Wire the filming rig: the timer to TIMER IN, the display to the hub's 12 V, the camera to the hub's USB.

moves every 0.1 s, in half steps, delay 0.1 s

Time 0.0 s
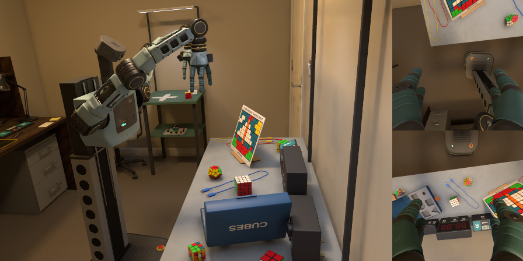C519 R502562569500600500530500595112t519434631i519566631m481566631r481434631e436543554 L490568678500600500471500404112t519566631i519434631m481434631r481566631e431540719

R496500498 L496498498
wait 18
L498500501500498500500
L499500508497492500500
L501500522493478497500
L505502538486464498500
L508508556480446500500
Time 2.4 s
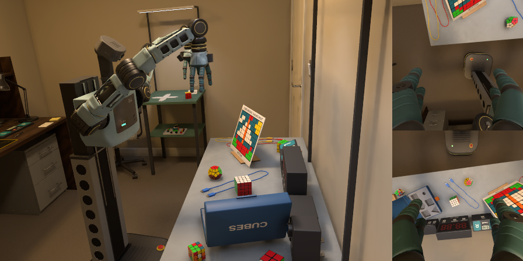C519 R502562569500600500530500595112t519434631i519566631m481566631r481434631e436543554 L491568680501600497478498402112t519566631i519434631m481434631r481566631e430542721

L512518571475432503500
L513528579470418507500
L517542582465408513500e486572549
L522558578459400522500e494586549
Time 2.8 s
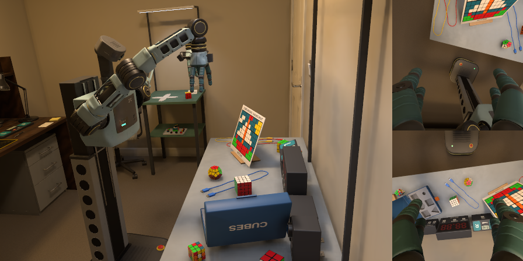C519 R502562569500600500530500595112t519434631i519566631m481566631r481434631e436544554 L493571690503599484512484402112t519566631i519434631m481434631r481566631e427548727

L528576566456398532500e507598547
L535592549456396542500e521604539
L544604523459400552500e538606529
L550610491464404563500e556606516
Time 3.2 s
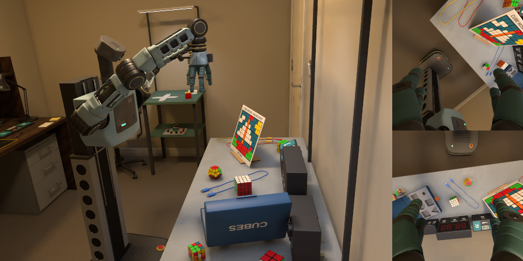C519 R502562569500600500530500595112t519434631i519566631m481566631r481434631e436544554 L498585703504590457574469440112t519566631i519434631m481434631r481566631e428569736

L558610458473412572500e576596502
L563602427483420576500e592580488
L564588404496426577500e601564472
Re500500503 L561572389511430573500e604540459
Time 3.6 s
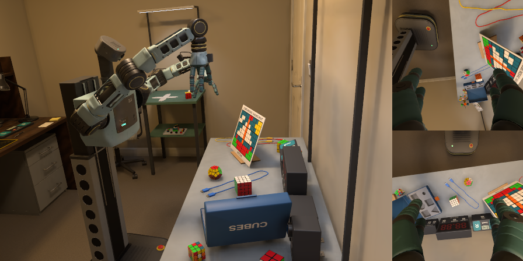C519 R502562569500600500530500595112t519434631i519566631m481566631r481434631e436544554 L507601698495582443599495485112t519566631i519434631m481434631r481566631e438581736

Re502500506 L554556384524432567500e601514449
Re502502506 L552536388536432560500e598484441
L549520400547430552500e588460437
L544506421555430539500e575442436
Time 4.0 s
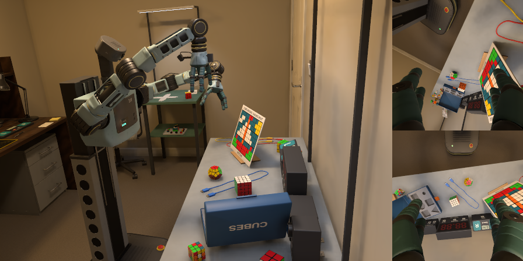C519 R502562569500600500530500596112t519434631i519566631m481566631r481434631e436543554 L518613679483583446590535526112t519566631i519434631m481434631r481566631e455586729

L541492444559428527500e559432438
L538480467558426515500e541422444
L538470487555426505500e527422448
L535464504549430496500e516426454
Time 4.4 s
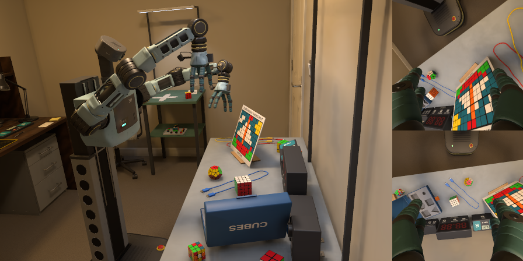C519 R502562569500600500530500595112t519434631i519566631m481566631r481434631e436543554 L527612668485595471557532575112t519566631i519434631m481434631r481566631e467571716

L531460515543436491500e506432461
L525458521536444489500e501440467
L520460520529454489500e497450472
L513468518522466489500e498464480
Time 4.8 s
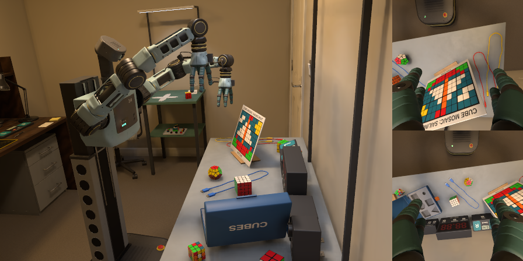C519 R502562569500600500530500595112t519434631i519566631m481566631r481434631e436543554 L533606671495600492525509596112t519566631i519434631m481434631r481566631e468561711

L507480513514478492500e498478487
L502488506
hold
hold
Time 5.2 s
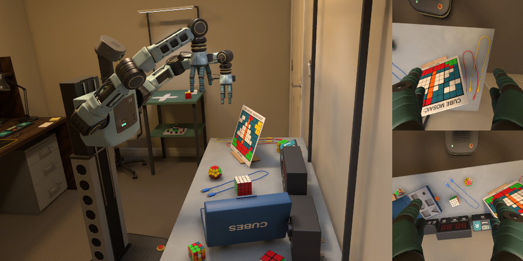C519 R502562569500600500530500595112t519434631i519566631m481566631r481434631e436543554 L534603674500600500513500599112t519566631i519434631m481434631r481566631e467558709

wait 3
L496498498
L493498497
hold
hold
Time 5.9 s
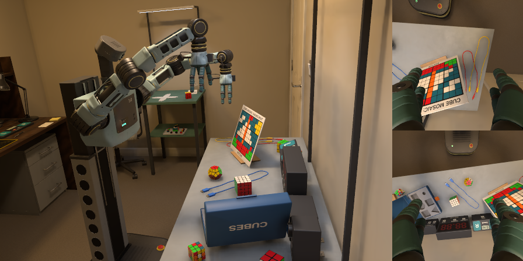C519 R502562569500600500530500595112t519434631i519566631m481566631r481434631e436543554 L534602673500600500513500599112t519566631i519434631m481434631r481566631e467558709

hold
hold
B504505499
B510515497
B518527495
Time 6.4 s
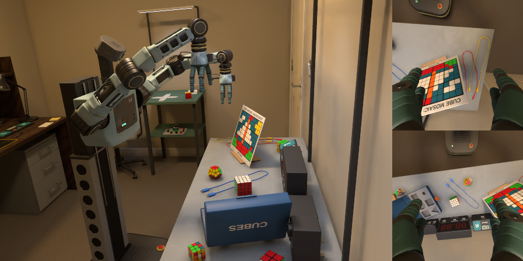C519 R502562569500600500530500595112t519434631i519566631m481566631r481434631e436543554 L534602673500600500513500599112t519566631i519434631m481434631r481566631e468558710

B525537493
B530545492
B533549492
B534550491
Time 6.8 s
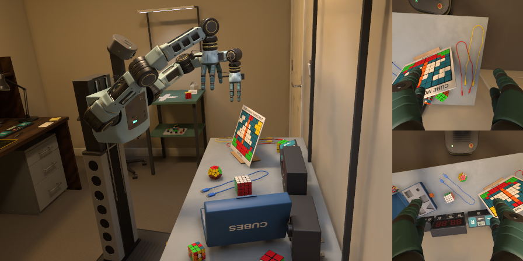C519 R518562580500600500532500595112t519434631i519566631m481566631r481434631e454543569 L553603683500600500515500599112t519566631i519434631m481434631r481566631e490558723

B532548491
B529544492
B525537493
B519528495
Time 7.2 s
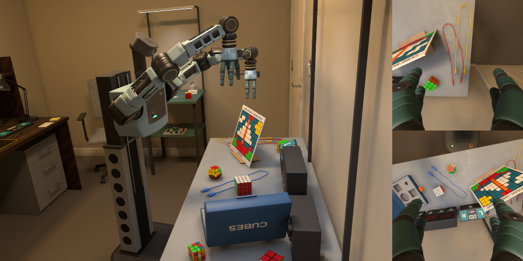C519 R537562592500600500534500594112t519434631i519566631m481566631r481434631e471543581 L574603695500600500518500598112t519566631i519434631m481434631r481566631e510558735

B511517497
hold
hold
hold
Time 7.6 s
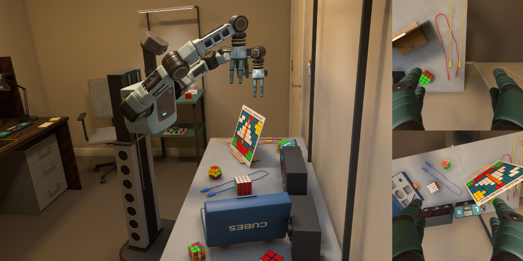C519 R542562595499600500535500594112t519434631i519566631m481566631r481434631e474542583 L580603698500600500518500598112t519566631i519434631m481434631r481566631e514558738

hold
hold
hold
hold
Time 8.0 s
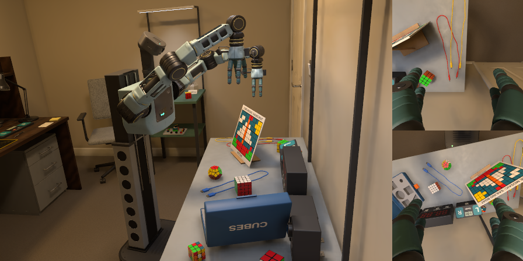C519 R542562595500600500535500594112t519434631i519566631m481566631r481434631e475543584 L580603698500600500518500598112t519566631i519434631m481434631r481566631e515558737

hold
hold
hold
hold
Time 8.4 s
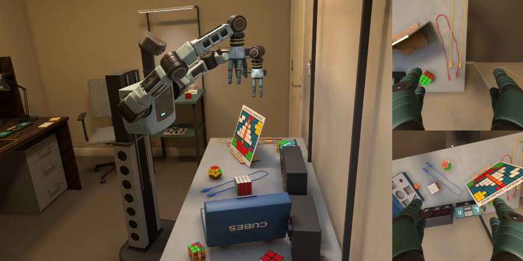C519 R541562595500600500535500594112t519434631i519566631m481566631r481434631e475543584 L579602698500600500518500598112t519566631i519434631m481434631r481566631e515558738

L499512496t500498500i500503500m500502500r500497500
L500528493t500488500i500512500m500512500r500488500e510522503
L501556487500498497500t500488500i500512500m500512500r500488500
L503582483499498496500t500489500i500511500m500511500r500489500
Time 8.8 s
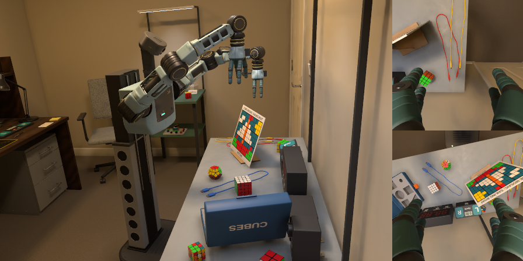C519 R542562595500600500535500594112t519434631i519566631m481566631r481434631e475543584 L580605697500600500518500598103t519559632i519440632m481440632r481560632e516560738

L505604479499496496500t500489500i500511500m500511500r500489500e515544507
L505614476498496494500t500489497i500511499m500511499r500489499e518550504
L506620474498496494500t500489493i500511494m500511495r500489494e518542497
L506622474498496494500t500486485i500512488m500511488r500488488
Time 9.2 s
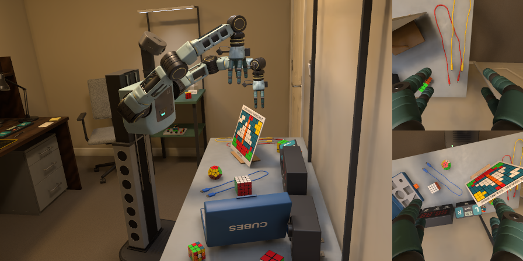C519 R542562595500600500535500594112t519434631i519566631m481566631r481434631e475543584 L581623693502600500516500599075t519545630i519453631m481453631r481547631e518568739

L506622474498496494500t500485483i500516482m500517482r500484482e521542488
L504620475498496494500t500487487i500514485r500486485e522550486
L503614480t500491491i500511488m500511488r500489488
L501606484499498496500t500491496i500509493m500509493r500491493
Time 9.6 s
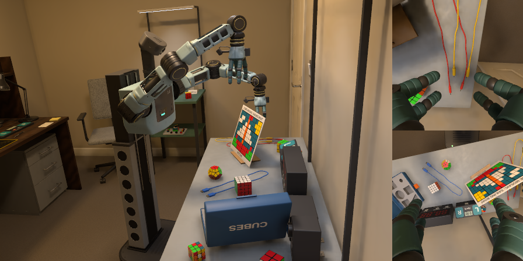C519 R542562595500600500535500594112t519434631i519566631m481566631r481434631e475543584 L583642690505600499514500599044t519529614i519469616m481468617r481531616e521573737

L500592490t500493498i500508496m500508496r500492496
L498578494t500498499i500502498m500507498r500498498
L498558497t500498499i500503499m500502499r500497499
L499540498t500498499i500502499m500502499r500498499
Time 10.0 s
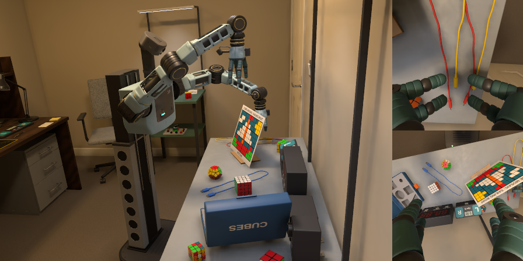C519 R542562595500600500535500594112t519434631i519566631m481566631r481434631e475543584 L583661688506600499513500599028t519521610i519477610m481478610r481523609e524580734

L497520500t500494497i500508496m500506496r500492496
Lt500498499i500503498m500504498r500497498
L497500500t500495497i500508496m500509495r500492496
Lt500502502i500499502m500498502r500501502
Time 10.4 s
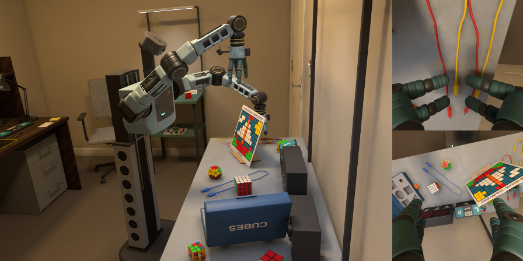C519 R542562595500600500535500594112t519434631i519566631m481566631r481434631e475543584 L583665688506600499513500599019t519517607i519482607m481482608r481518607e524581734

Lm500497502
hold
hold
hold
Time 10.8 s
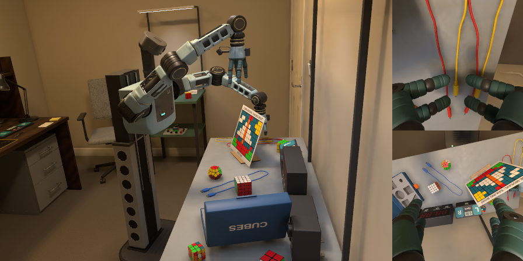C519 R542562595500600500535500594112t519434631i519566631m481566631r481434631e475543584 L583665688507600499513500599021t519519609i519481609m481481609r481519609e524582734

L500496500i500499500r500501500
hold
hold
L497498500
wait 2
L499506498t500498499i500502499m500502499r500498499
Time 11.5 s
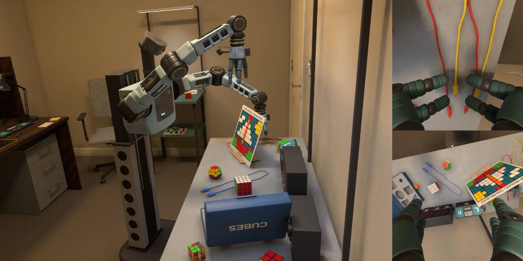C519 R542562595500600500535500594112t519434631i519566631m481566631r481434631e475543584 L584665688507600499513500599022t519519609i519481609m481481609r481519609e525581734

L499514498t500495497i500507496m500507496r500493496
L500530497500502500500t500498499i500503499m500503499r500497499
L503540498t500495497i500507496m500507496r500493496
L503544498t500499500i500501500m500501500r500499500
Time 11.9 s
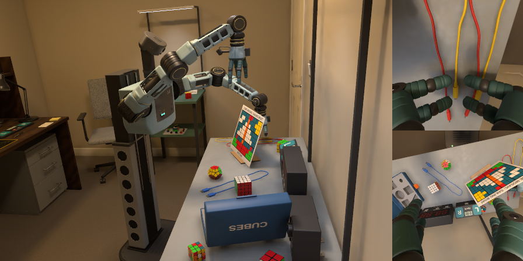C519 R542562595500600500535500594112t519434631i519566631m481566631r481434631e475543584 L584668688506600499514500599015t519516608i519485607m481485607r481515607e525583733

L503542498500502497500t500496498i500506497m500506497r500494497
L500534497t500502502i500497503m500497503r500503503
L499528498
L499518498
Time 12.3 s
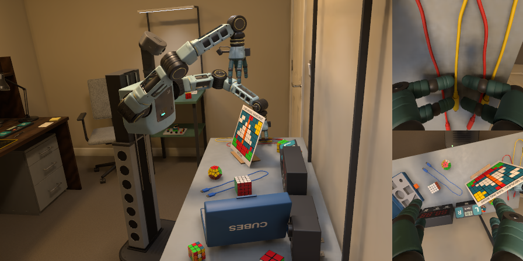C519 R542562595500600500535500594112t519434631i519566631m481566631r481434631e475543584 L585675687507600499515500599011t519514607i519487606m481487606r481513606e526586730

L497512500500500500500
L497508500
Lt500501502i500498502
hold
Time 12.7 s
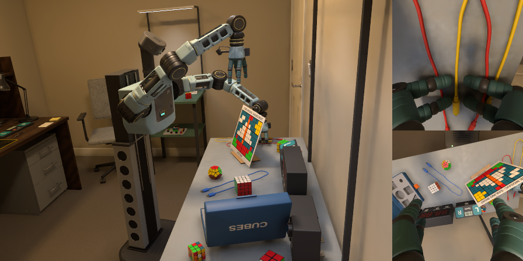C519 R541562595500600500535500594112t519434631i519566631m481566631r481434631e475543584 L585677687507600499515500599014t519515607i519485607m481484609r481516609e527587730

Lt500502503
Li500497503
hold
L497506500t500502503i500497503
L496502498t500503504i500497504
Lt500497502i500503502m500505500r500495500
L496502498t500496501i500504501
Lt500495500i500505500
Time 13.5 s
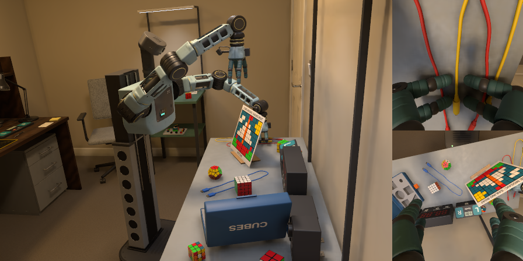C519 R542562595500600500535500594112t519434631i519566631m481566631r481434631e475543584 L585676687507600499515500599012t518514609i519486609m481486609r481514609e527587730

Lt500495500i500504500m500505500r500495500
Lt500496501i500504501m500505501r500495501
Lt500496501i500504501m500500501r500498500
Lt500496501i500504501r500501500
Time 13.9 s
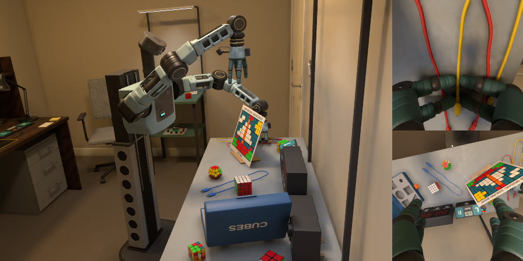C519 R542562595500600500535500594112t519434631i519566631m481566631r481434631e475543584 L585676687507600499515500599001t518508608i519491608m481491609r481509609e527587730

Lt500496501i500504501
Lt500495501i500504501
Lt500499499i500502499m500504498r500497498
Lt500495496i500508494m500510494r500491494
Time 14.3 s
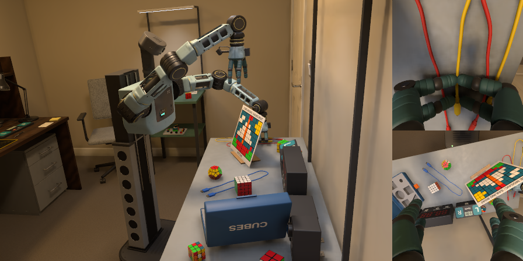C519 R541562595500600500535500594112t519434631i519566631m481566631r481434631e475543584 L585676687507600499515500599000t519506610i519492609m481489610r481511609e527587730

Lt500492492i500513489m500514489r500486490
L498500501i500514489m500513490r500487491
L497492500i500513490m500511491
L497484500t500491493m500512491r500488491
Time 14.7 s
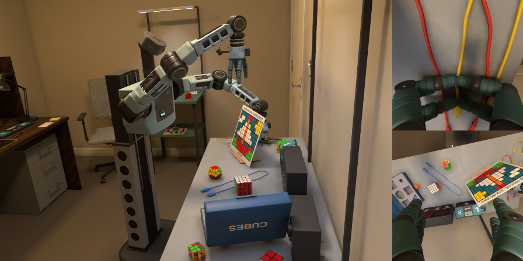C519 R542562595500600500535500594112t519434631i519566631m481566631r481434631e475543584 L585676687507600499515500599000t519506608i519494608m481493608r481507608e527587730

L499474498t500492494i500511491m500510492r500490492
L496470501t500495497i500507495m500507495r500494496
L492470506500502503500t500496497i500506496m500505496r500495496
L487462517501502504500r500495497
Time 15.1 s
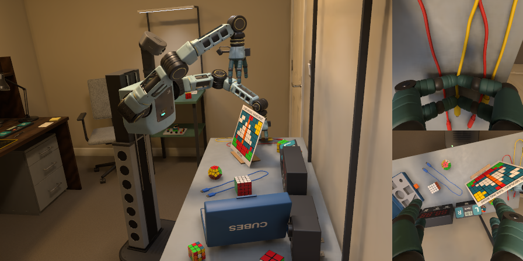C519 R542562595500600500535500594112t519434631i519566631m481566631r481434631e475543584 L585673687507600499515500599000t519506609i519493608m481493608r481507608e526585731

L482448530501504509500
L474434539501506509500e479472535
L461422545501508509500t500495496i500508494m500506495r500494495
L446414549502512506500t500494495i500509493m500508494r500492494
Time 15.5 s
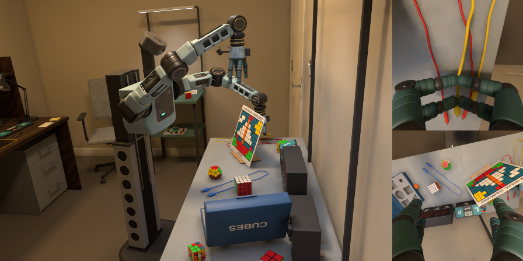C519 R542562595500600500535500594112t519434631i519566631m481566631r481434631e475543584 L582665691504600499517500599000t519506609i519493609m481493608r481507608e524582736

L432410549502514506500t500493495i500510492m500509493r500491493
L420410546502516503500t500492494i500511491m500510492r500490492
L409414538501518502500t500492493i500512490m500511491r500489491
L401418527501520502500t500491493i500513489m500512490r500488490
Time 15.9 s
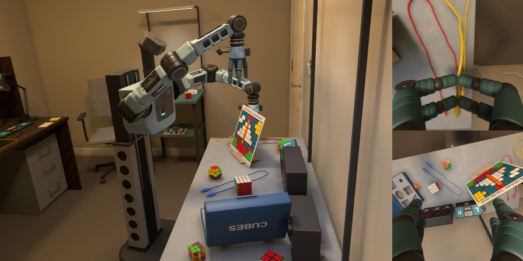C519 R542562595500600500535500594112t519434631i519566631m481566631r481434631e475543584 L572651700501600500524500597000t519506609i519493609m481493608r481507608e514579748

L392424514501522502500
L387430500502524503500
L385436484502528503500
L388444468502532503500
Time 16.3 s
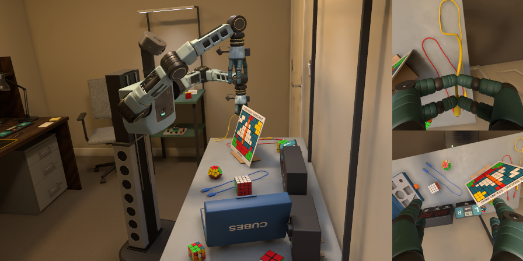C519 R542562595500600500535500594112t519434631i519566631m481566631r481434631e475543584 L552636703501600500538500592000t519505609i519493608m481493608r481507608e499583760

L391452448500536503500
L398462431500538503500
L403472417500540503500
L415488406501536502500e548448460
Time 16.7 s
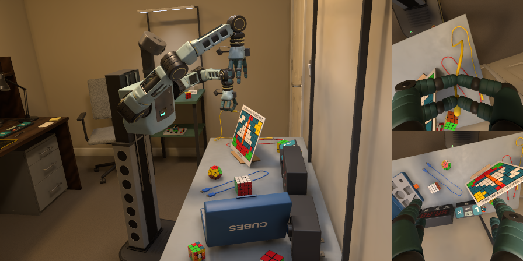C519 R542562595500600500535500594112t519434631i519566631m481566631r481434631e475543584 L536629695501600500554499584000t519505609i519493608m481493608r481507608e498583761

L428508397500530503500e562438443
L443526391500524503500e572432426
L451540385500518503500
L461550385498514501500
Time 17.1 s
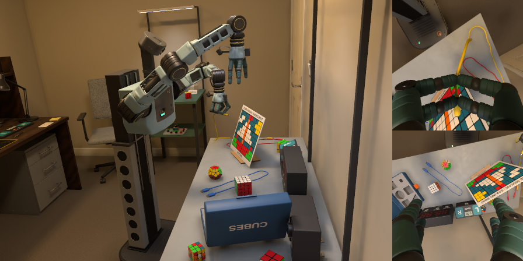C519 R542562595500600500535500594112t519434631i519566631m481566631r481434631e475543584 L523630676501600501570499571000t519505609i519493608m481493608r481507608e512570748

L468558390
L476564402494504499500
L483570416493498497500
L491576430492492496500
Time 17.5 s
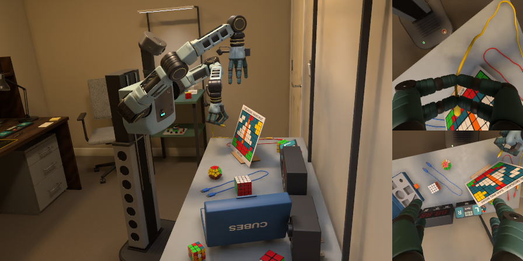C519 R542562595500600500535500594112t519434631i519566631m481566631r481434631e475543584 L519638660501600501573499568000t519505609i519493608m481493608r481507608e521566734

L497578438492488496500
L499578441492488496500e529524425
L500576446494488495500e526524430
L500566453494490495500e520524439
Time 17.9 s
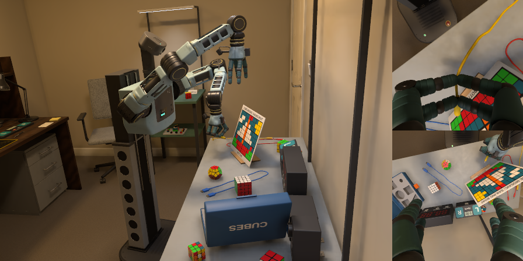C519 R542562595500600500535500594112t519434631i519566631m481566631r481434631e475543584 L519653647503600498569499573000t519505609i519493608m481493608r481507608e529570717

L499550464495492496500
L498532477496494498500
L498516487
L498506494t500492494i500511491m500511492r500490492
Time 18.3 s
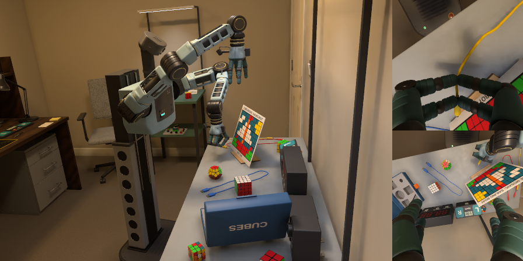C519 R542562595500600500535500594112t519434631i519566631m481566631r481434631e475543584 L519661642505600496566500576000t519505609i519493608m481493608r481507608e531573712

Lt500495496i500508494m500507495r500493495
Lt500496498i500506496m500505497r500495497
Lt500496497m500505496
hold
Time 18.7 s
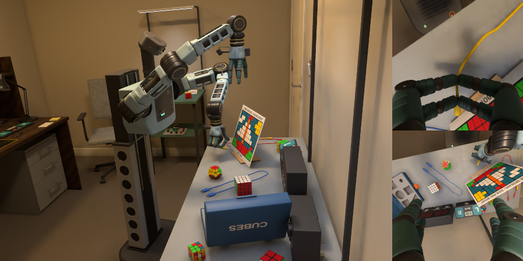C519 R542562595500600500535500594112t519434631i519566631m481566631r481434631e475543584 L519662641505600496565500576000t519506609i519493609m481493608r481507608e531573711

hold
L498500501
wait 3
L498506501
L498512501
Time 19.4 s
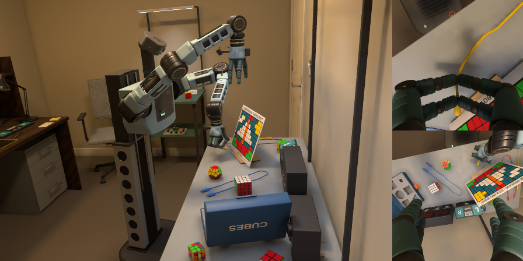C519 R542562595500600500535500594112t519434631i519566631m481566631r481434631e475543584 L519662641505600496565500576000t519506609i519493609m481493608r481507608e531574711

L497522502
L496530501
L494538502
L494540502
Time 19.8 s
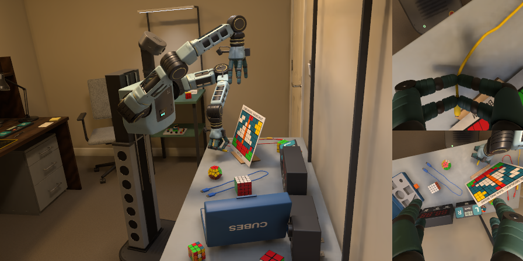C519 R542562595500600500535500594112t519434631i519566631m481566631r481434631e475543584 L519667642505600496565500576000t519506609i519493609m481493608r481507608e531576710

L495540504e505530496
L495538504e504540502
L495532504e504536505
L497524502
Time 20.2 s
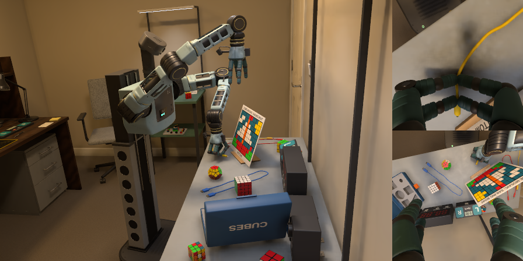C519 R542562595500600500535500594112t519434631i519566631m481566631r481434631e475543584 L518673642505600496565500576000t519506609i519493609m481493608r481507608e532580709

Lt500500498i500502497m500501498r500499498
L497506500t500508500i500494499m500494500r500507500
Lt500513500i500488500m500489501r500512501
Lt500512501i500487501m500488502r500513502
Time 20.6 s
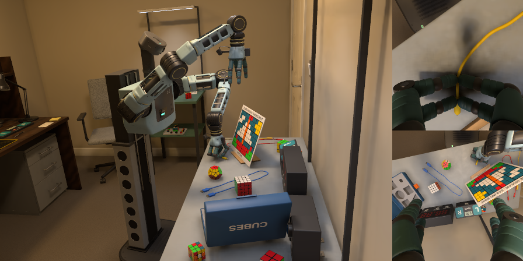C519 R542562595500600500535500594112t519434631i519566631m481566631r481434631e474542584 L518676642505600496565500576007t519512609i519489608m481489608r481512608e532584709

Li500491501m500492501r500508501
Li500496500
Li500499500
L497496500
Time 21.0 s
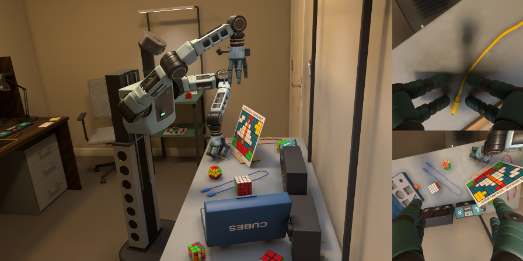C519 R542562595500600500535500594112t519434631i519566631m481566631r481434631e474542584 L518676642505600496565500576023t519520609i519481609m481481609r481519609e532584709

L497488500
L498476501
L498456501
L498434501
